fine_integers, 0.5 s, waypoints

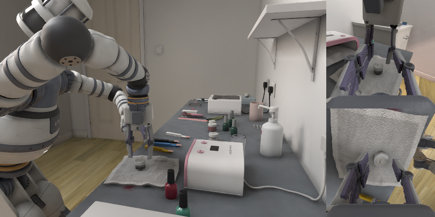R 383 -142 816, 0 0 -100, -100 7 0, 48. L 368 -62 854, 16 -99 0, -98 -16 10, 50. Camera 408 -841 1096, 7 98 -21, 100 -7 -2
38255,-14167,81566,21406,-22954,12,4767,36809,-6219,85413,13659,-10495,12606,5036

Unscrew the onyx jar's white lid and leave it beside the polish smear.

38264,-13733,79400,21409,-22954,18,4768,36812,-6220,85413,13669,-10495,12599,5037
